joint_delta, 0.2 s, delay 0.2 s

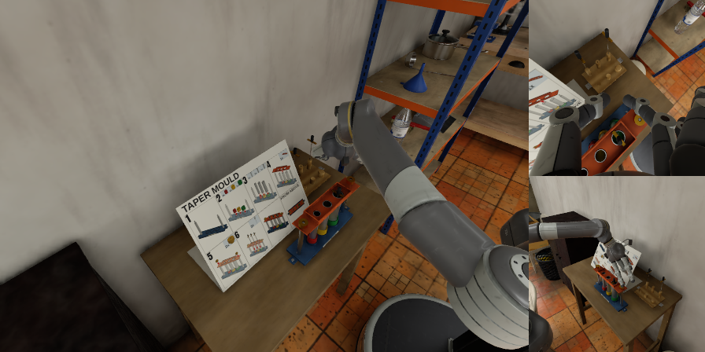R joints -55 82 -95 111 54 69 81, 616 -161 248, 20 -52 -83, -91 -42 5, 21, tips 0 -24 176, 30 125 157, 0 21 179, -30 120 161. Torso joints 818. Base. Camera 529 552 822, 30 -65 -69, -91 -41 -1

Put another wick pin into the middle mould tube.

R612459531439585419373501t500500500i500500501m500500500r500504496 B500500500
